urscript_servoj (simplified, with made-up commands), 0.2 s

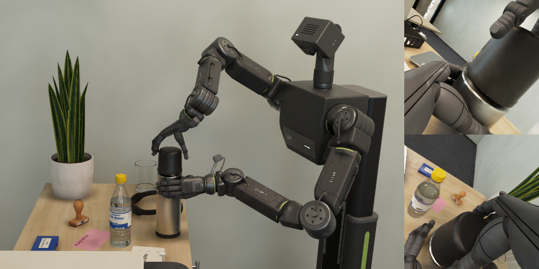R joints 124 3 -125 85 93 -76 112, 572 -21 270, 0 0 -100, 79 -61 0, 81, tips 15 -12 102, 17 92 103, 3 92 104, -11 90 101, -24 95 81. L joints 32 24 -58 107 -29 -47 147, 573 -25 179, 56 -81 -17, -83 -55 -6, 81, tips 13 12 102, 17 -95 102, 4 -91 105, -11 -91 101, -22 -86 87. Torso joints 786. Camera 1202 1674 851, -38 -88 -27, -92 39 4
right: servoj([2.1686, 0.0549, -2.1895, 1.4818, 1.6272, -1.3342, 1.9462])
right: rq_move(0)
right: set_thumb([0.015, -0.012, 0.102])
right: set_index([0.017, 0.092, 0.103])
right: set_middle([0.003, 0.092, 0.104])
right: set_ring([-0.011, 0.090, 0.101])
right: set_little([-0.024, 0.095, 0.081])
left: servoj([0.5552, 0.4128, -1.0042, 1.8692, -0.5082, -0.8122, 2.5743])
left: rq_move(0)
left: set_thumb([0.013, 0.012, 0.102])
left: set_index([0.017, -0.095, 0.102])
left: set_middle([0.004, -0.091, 0.105])
left: set_ring([-0.011, -0.091, 0.101])
left: set_little([-0.022, -0.086, 0.087])
set_torso([0.786])

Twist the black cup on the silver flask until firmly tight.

right: servoj([2.1697, 0.0562, -2.1891, 1.4833, 1.6279, -1.3349, 1.9469])
right: set_thumb([0.013, -0.018, 0.100])
right: set_index([0.018, 0.098, 0.100])
right: set_middle([0.003, 0.097, 0.102])
right: set_ring([-0.011, 0.097, 0.099])
right: set_little([-0.024, 0.100, 0.076])
left: servoj([0.5546, 0.4120, -1.0040, 1.8693, -0.5102, -0.8130, 2.5746])
left: set_thumb([0.011, 0.023, 0.096])
left: set_index([0.017, -0.105, 0.094])
left: set_middle([0.003, -0.100, 0.099])
left: set_ring([-0.011, -0.100, 0.096])
left: set_little([-0.023, -0.098, 0.078])
